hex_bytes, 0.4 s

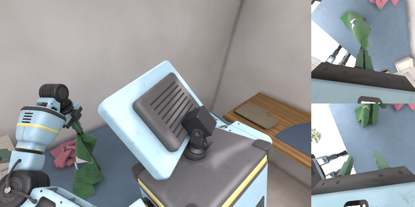R -105 605 564, -33 93 -18, -48 0 88, 60. L -334 518 525, 13 98 11, 17 -14 98, 2. Base. Camera 911, 1 57 82, 100 -2 0

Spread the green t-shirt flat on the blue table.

7D982F82F6547265077DA77D87381E7C181C6FAFF2800800800
